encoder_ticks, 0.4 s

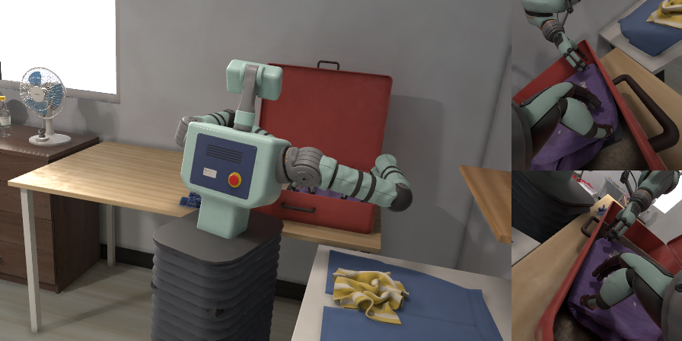R joints 44 71 -28 98 146 -107 -29, 433 -298 84, -17 -5 -98, -12 99 -3, 39, tips 13 14 105, 17 65 105, 4 65 105. L joints 98 34 -87 113 78 -51 64, 376 -104 84, -16 -5 -99, -44 90 3, 40, tips 13 -13 105, 17 -65 105, 4 -66 105. Torso joints 185. Base. Camera -1223 -791 748, 83 47 -31, 51 -86 8
2545,2857,1725,3165,3711,828,1721,39,13,14,105,17,65,105,4,65,105,3162,2431,1058,3339,2940,1464,2778,40,13,-13,105,17,-65,105,4,-66,105,185,0,0,2048

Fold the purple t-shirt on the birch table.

2530,2835,1721,3159,3678,843,1707,39,13,14,105,17,65,105,4,65,105,3140,2398,1049,3295,2918,1475,2764,40,13,-14,105,17,-66,105,4,-66,105,185,0,0,2048
